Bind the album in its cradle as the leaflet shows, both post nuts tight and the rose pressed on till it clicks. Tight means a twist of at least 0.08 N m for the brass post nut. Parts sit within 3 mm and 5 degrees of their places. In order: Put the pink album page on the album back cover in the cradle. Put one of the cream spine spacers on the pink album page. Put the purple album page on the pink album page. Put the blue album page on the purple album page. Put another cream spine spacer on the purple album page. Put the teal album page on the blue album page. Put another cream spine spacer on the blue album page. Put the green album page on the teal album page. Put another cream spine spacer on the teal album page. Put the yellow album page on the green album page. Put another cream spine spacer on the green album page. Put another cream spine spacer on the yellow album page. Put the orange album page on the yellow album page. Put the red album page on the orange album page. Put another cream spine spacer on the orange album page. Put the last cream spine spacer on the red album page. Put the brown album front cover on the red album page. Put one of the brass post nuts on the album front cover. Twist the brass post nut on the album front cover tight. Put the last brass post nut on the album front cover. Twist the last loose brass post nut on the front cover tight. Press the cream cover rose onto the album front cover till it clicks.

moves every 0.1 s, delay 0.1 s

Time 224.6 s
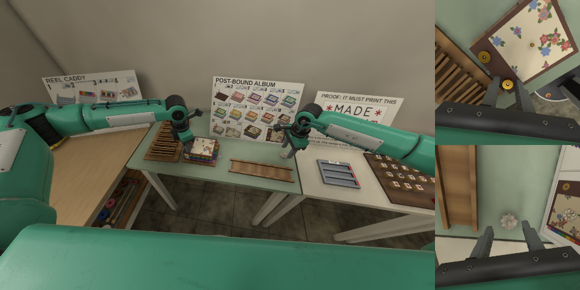C550 R582640354500600500491500600052e647572287 L465632353500600500556500417028e380566318

L500500499500449500500
L500500499500447500500e502504501
L499499499500447500500
L499499500500448500500
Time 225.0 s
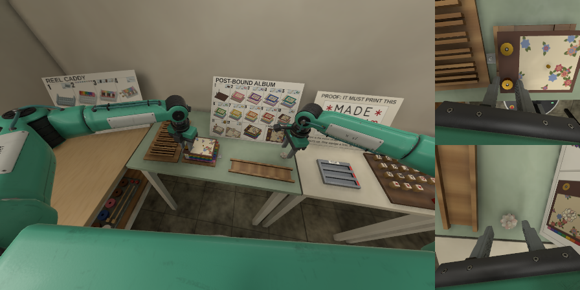C550 R582640354500600500491500600052e647572287 L466632353500600500594500465028e381568318

L500499499500448500500e500503500
L500499499500447500500
L500499499501447500500
L500500499501447500500
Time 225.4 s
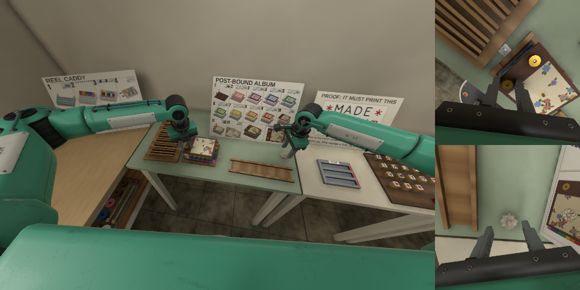C550 R582640354500600500491500600052e647572287 L465632353500600500585501552028e381570317

L500499499500447500500e500503500
L499499499500448500500
L499499499500448500500
L500500499500447499500
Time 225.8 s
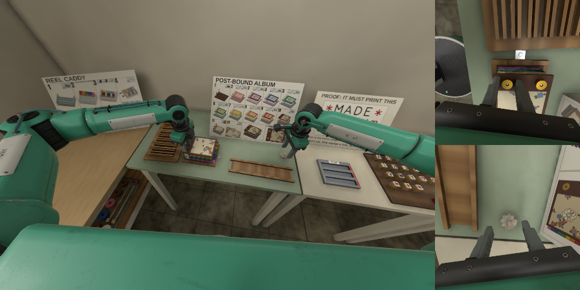C550 R582640354500600500491500600052e647572287 L465632353499600500522500598028e381572317

L500499500500447499500e502506500
L499499499500448500500
L500499499500448500500
L500500499500447500500e501504500
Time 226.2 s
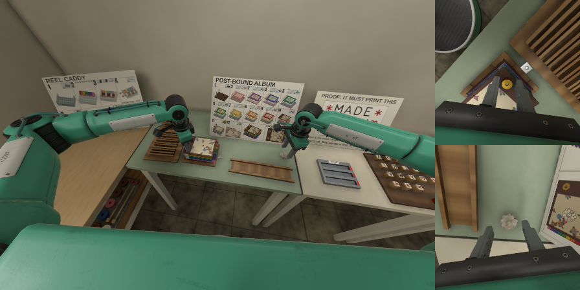C550 R582640354500600500491500600052e647572287 L465632353500600500445500583028e381574317

L500500499500447500500
L500499499500447500500
L500499499500447500500
L499499499501448500500e500505499
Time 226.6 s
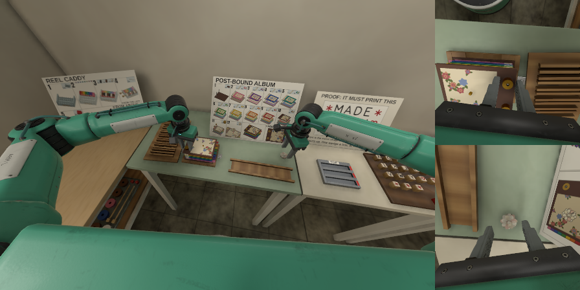C550 R582640354500600500491500600052e647572287 L466632353499600500404500527028e381577316

L499499499501448499500
L500499499500447499500
L500500499500447500500
L500499499500451500500e502505500
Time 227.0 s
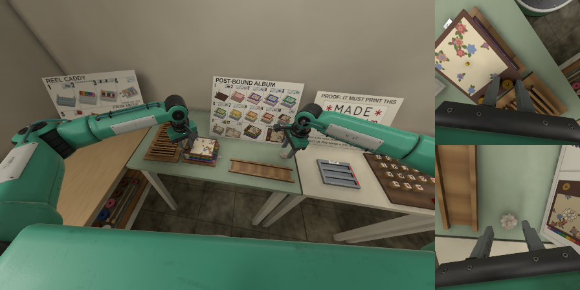C550 R582640354500600500491500600052e647572287 L466632353500600500419500441028e381580316

L500499499500470500500
hold
hold
L499499499501500500472
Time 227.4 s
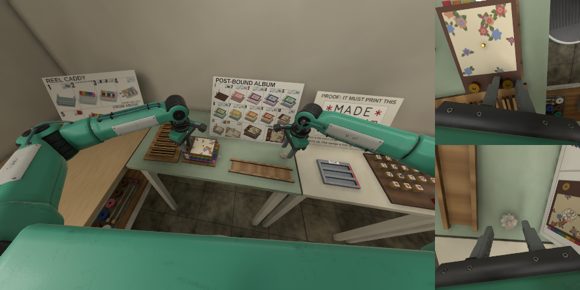C550 R582640354500600500491500600052e647572287 L466632353499600500455499411028e381581315

hold
hold
hold
L500499499500504500500
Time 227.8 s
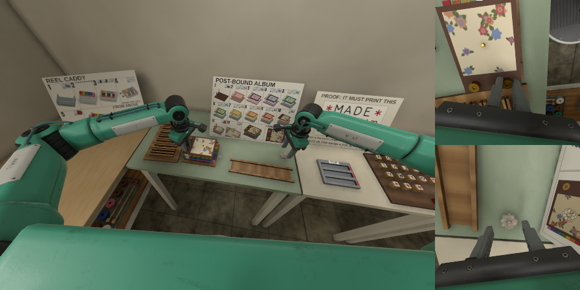C550 R582640354500600500491500600052e647572287 L465632353499600500455500411017e381581315

L500499499500521500500
L500499499500540500500
L500499499500548500500
L500499499500550500500e499492502
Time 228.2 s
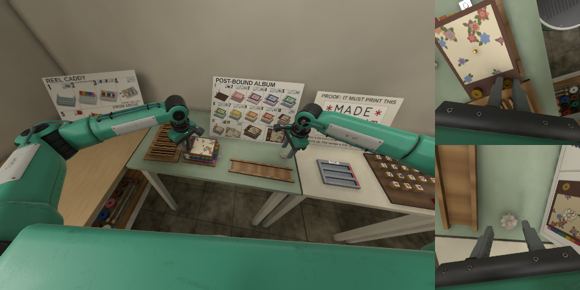C550 R582640354500600500491500600052e647572287 L466632353499600500429500429017e381580316

L500499499500550500500
L500499499500550501500
L499499499500550501500
L499499499500550500500e501493502
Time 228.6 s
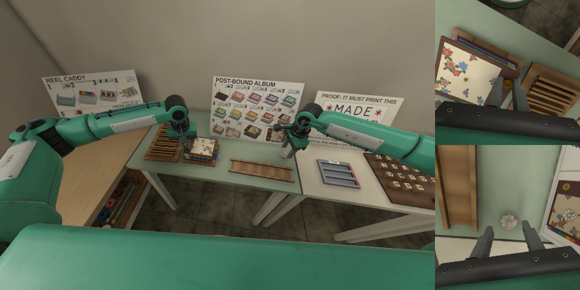C550 R582640354500600500491500600052e647572287 L466632353500600500401500488017e381577316

L499499499500550501500
L499499499500550501500
L500499499500549500500
L500499499500549500500e501494502
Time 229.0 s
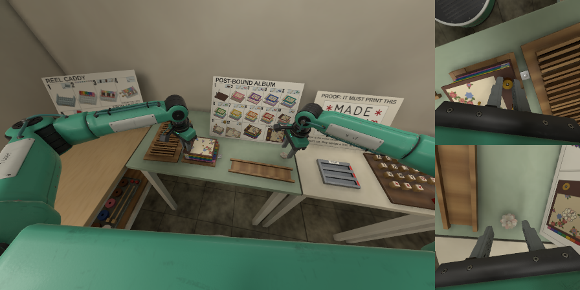C550 R582640354500600500491500600052e647572287 L466632353500600500427500568017e381575316

L499499499500550501500
L499499499500550501500
L499499499500550500500
L499500499500550500500e501493502
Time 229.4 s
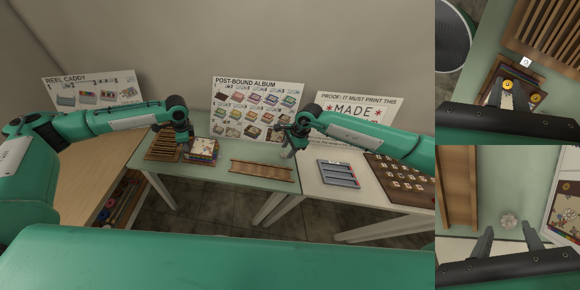C550 R582640354500600500491500600052e647572287 L465632353499600500493500600017e381573317

L499499499500550500500
L499499499500546500500
L499499499500529500500
hold
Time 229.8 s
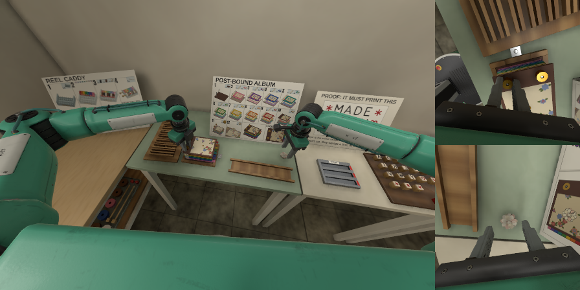C550 R582640354500600500491500600052e647572287 L465632353500600500562500578017e380571317

hold
hold
L500499499500511500500
L500499499500521500500
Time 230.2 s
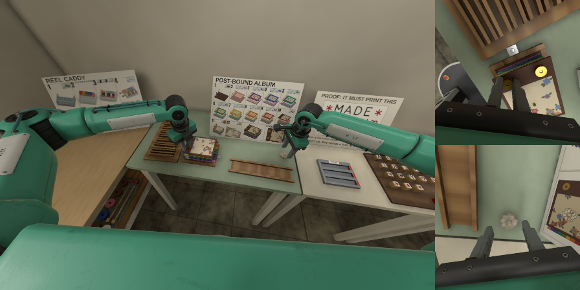C550 R582640354500600500491500600052e647572287 L465632353500600500569500573017e380570317

L499499499500525500500
L499499499500524500500
L500499499500490500500
hold
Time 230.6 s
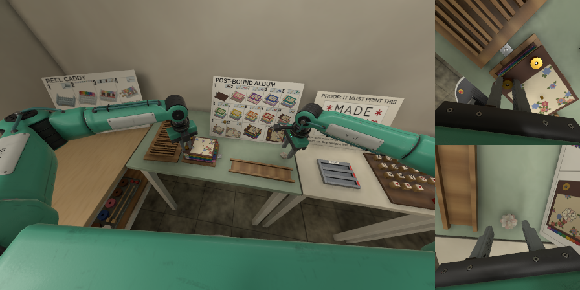C550 R582640354500600500491500600052e647572287 L465632353500600500589500546018e380570317

hold
hold
hold
L499499499500505500500
L499499499500510500500
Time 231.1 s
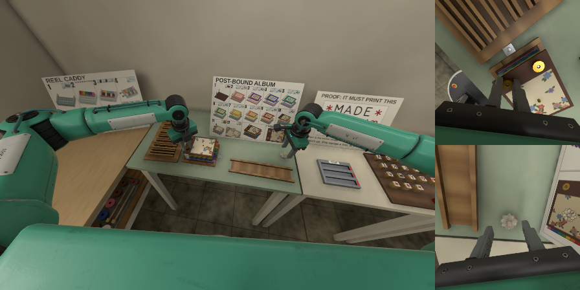C550 R582640354500600500491500600052e647572287 L466632353500600500580500560018e381571317

hold
L500499499500503500500
hold
hold
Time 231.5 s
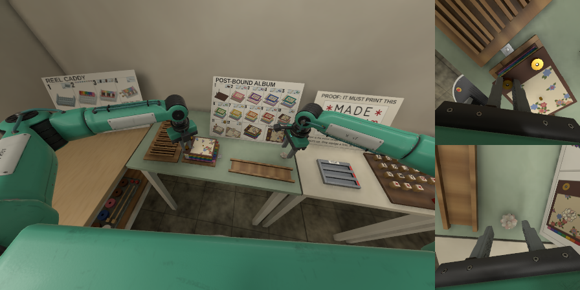C550 R582640354500600500491500600052e647572287 L465632353500600500585500553018e380571317

L500499499500507500500
L500499499500512500500
L500499499500509500500
hold
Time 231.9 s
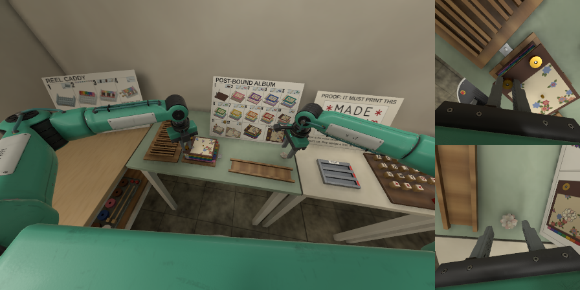C550 R582640354500600500491500600052e647572287 L466632353500600499588501547018e381571317

hold
R500506500 L500499499501500500514
R501514502 L499497499501500500510
R501516501 L497485499
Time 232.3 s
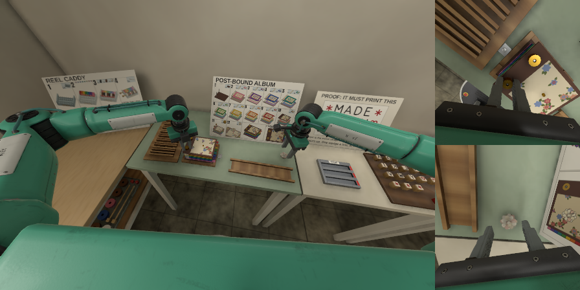C550 R582641354500600500491500600052e647572287 L466632353500600500591500542023e381571317

R501513500 L491474500500501500522e493485497
R500511499 L474476502
R499510499 L456483505
R499506499 L446490507
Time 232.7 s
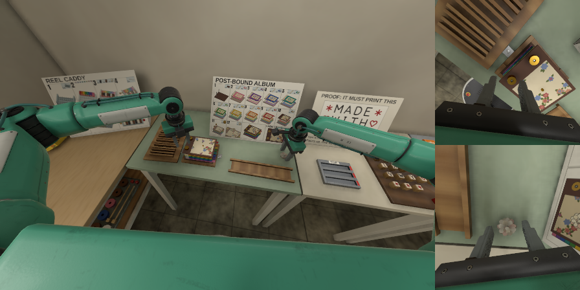C550 R582648354500600500491500600052e646575287 L460624354500600500591500541049e376566314

R499501499500500500474 L445493507
L446494506
L446493506e474492470
L445493507
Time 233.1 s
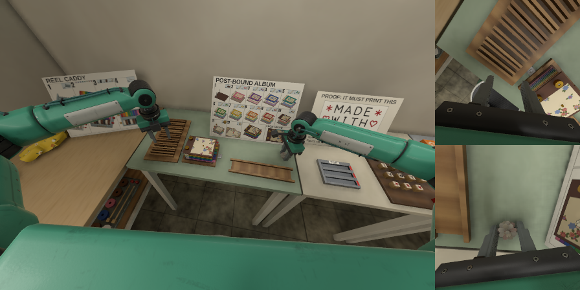C550 R583649354500600500491500600033e646576287 L437621357500600500591500541049e363564301

R500496499 L445493507
R499484500 L446494507
R497471499500500500504 L449494506
R485465499e495486510 L458495505501499500500
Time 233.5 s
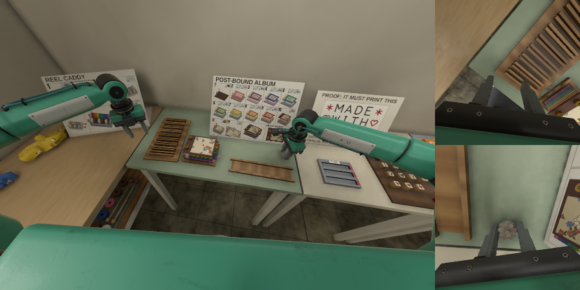C550 R582646355500600500491500600033e646574287 L412617360500600500591500541049e354561288

R470465501 L471496503
R456476501 L485498501500500500500
R449488501
R446493502 L500499500
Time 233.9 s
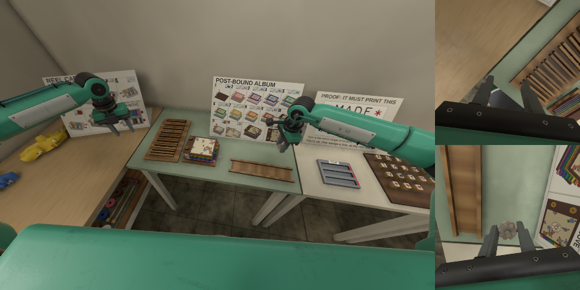C550 R570633355500600500491500600033e642571295 L399617362500600500591499542049e351561282

R446494502
R446494501
R445494501
R445494501
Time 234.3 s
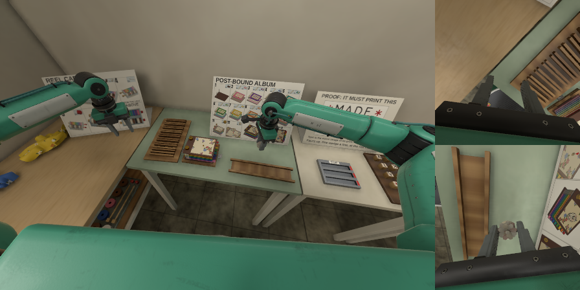C550 R546631356500600499491501600033e627573309 L399617362500600500591500542049e351560282

R446494501
R446494501e456497525
R446493501
R446493501
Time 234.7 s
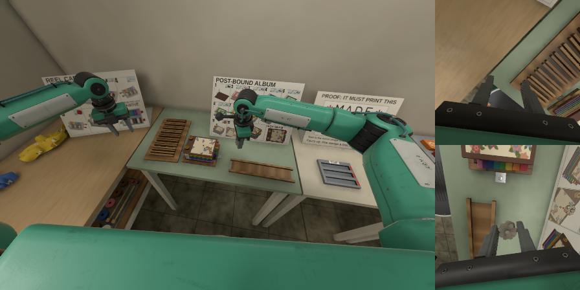C550 R522628356500600499491501600033e608572320 L399617362500600500591500542049e351560282

R446495501
R447498501
R449501501
R459503500
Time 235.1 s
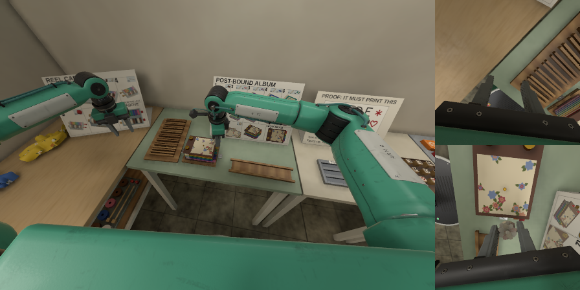C550 R498626357501600499491501600033e587572328 L399617362500600500591500542049e351560282

R472503500
R486501499
hold
hold
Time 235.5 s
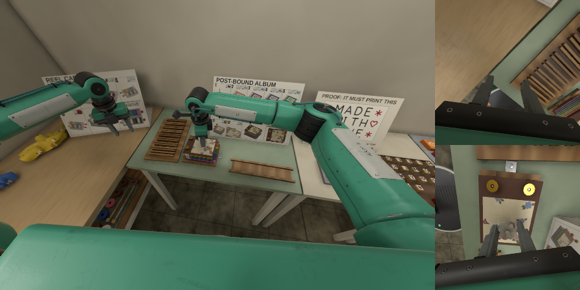C550 R484628357500600500491500600033e574572330 L399617362500600500591500542049e351560282

hold
hold
hold
R502499499
R503499499 L502499499
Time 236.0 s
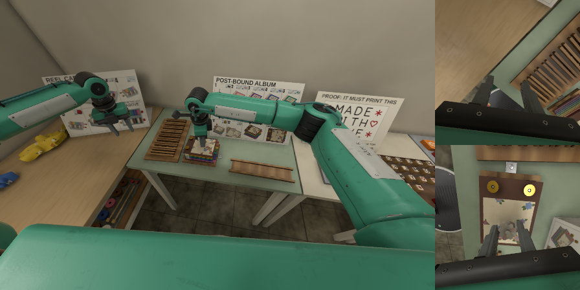C550 R484628357500600500491500600033e574572330 L399617362500600500591500542049e351560282

hold
hold
hold
R500501499 L501498498
R500503498
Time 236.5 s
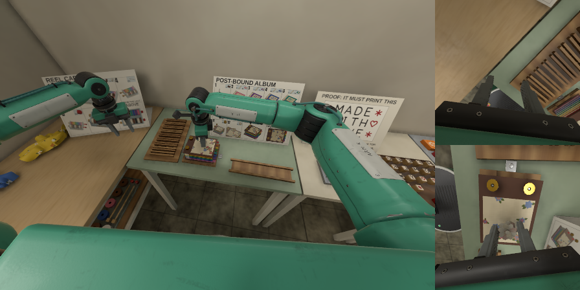C550 R485628357500600500491500600033e574572330 L399617362500600500591500542049e351560282

R500504498
R500504498
R500504499
R501503499
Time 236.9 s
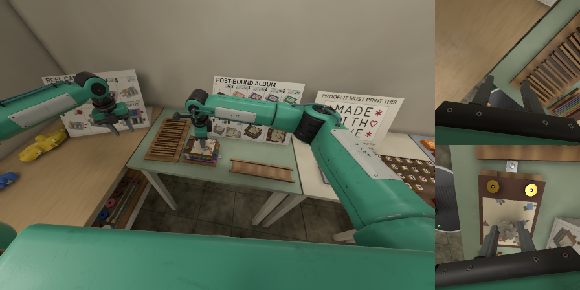C550 R484629357500600500491500600033e574573330 L399616362500600500591500542049e351560282

R501503499
R501504499
R501504499
R501505499
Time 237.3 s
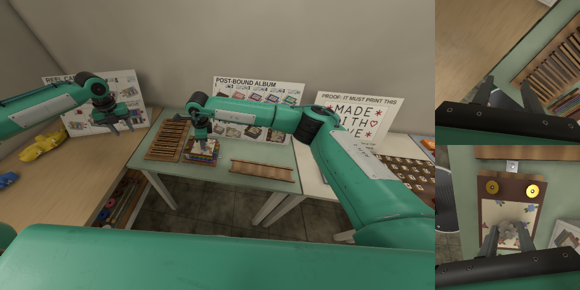C550 R484632357500600500491500600033e574574330 L399616362500600500591500542049e351560282

R501508499
R501499499
hold
hold
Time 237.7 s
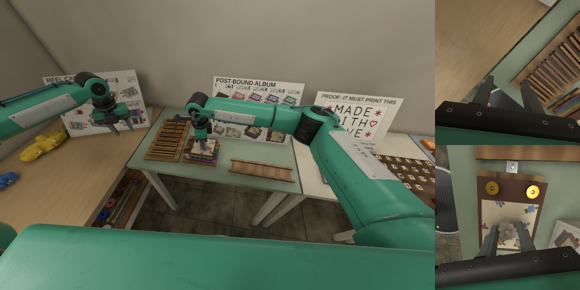C550 R484632357500600500491500600033e574574330 L399617362500600500591500542049e351560282

hold
hold
hold
hold
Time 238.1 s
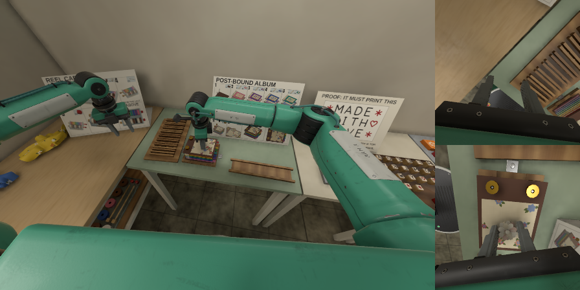C550 R484632357500600500491500600033e574574330 L399616362500600500591500542049e351560282

R501500499
R501501499
R501502499
R501503499
R501503499
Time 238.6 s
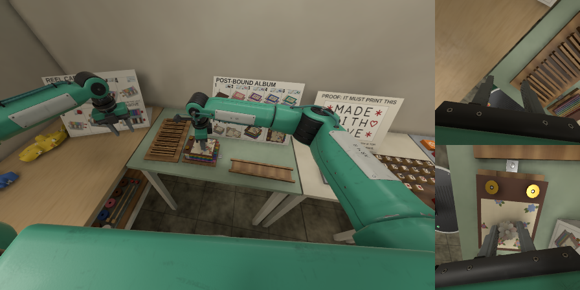C550 R484632357500600500491500600033e574575330 L399616362500600500591500542049e351560282

R501503499
hold
hold
hold
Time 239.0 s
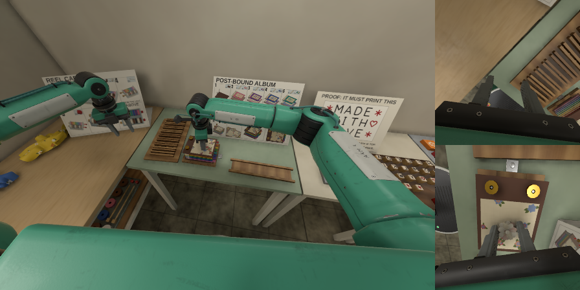C550 R484633357500600500491500600033e574575330 L399616362500600500591500542049e351560282

R501503499
R500504499
R501504499
R501505499
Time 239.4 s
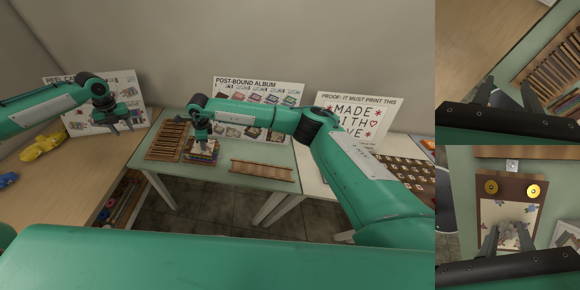C550 R484633357500600500491500600033e574575330 L399616362500600500591500542049e351560282

hold
R501506498
hold
R501506498499499500500
R501499499500500500500
